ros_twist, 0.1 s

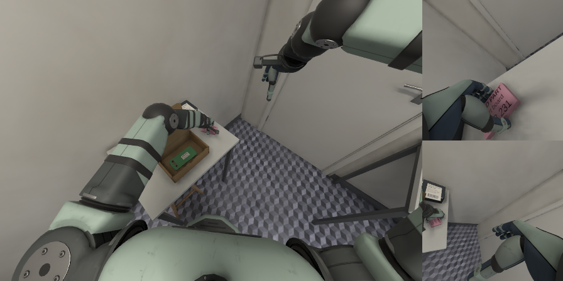R 533 -133 405, 0 0 -100, 100 0 0, 81, tips 13 -10 103, 18 89 104, 3 90 105, -11 90 102. L 654 67 14, 0 2 -100, -97 23 0, 54, tips 13 -9 105, 18 -75 106, 4 -76 105, -10 -77 102. Base. Head 6 56. Camera 126 6 684, 55 6 -83, 10 -100 0

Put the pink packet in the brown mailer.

right_twist: {linear: {x: 0.000, y: 0.000, z: 0.000}, angular: {x: 0.00, y: 0.00, z: 0.00}}
right_gripper: {position: 0.081}
right_thumb: {thumb_x: 0.000, thumb_y: 0.000, thumb_z: 0.000}
right_index: {index_x: 0.000, index_y: 0.000, index_z: 0.000}
right_middle: {middle_x: 0.000, middle_y: 0.000, middle_z: 0.000}
right_ring: {ring_x: 0.000, ring_y: 0.000, ring_z: 0.000}
left_twist: {linear: {x: -0.015, y: 0.000, z: 0.038}, angular: {x: -0.03, y: -0.02, z: 0.13}}
left_gripper: {position: 0.065}
left_thumb: {thumb_x: 0.000, thumb_y: 0.015, thumb_z: 0.002}
left_index: {index_x: 0.000, index_y: 0.000, index_z: 0.000}
left_middle: {middle_x: 0.000, middle_y: -0.015, middle_z: 0.000}
left_ring: {ring_x: 0.000, ring_y: -0.038, ring_z: 0.000}
cmd_vel: {linear: {x: 0.000, y: 0.000}, angular: {z: 0.00}}
head: {pan: 0.00, tilt: 0.00}
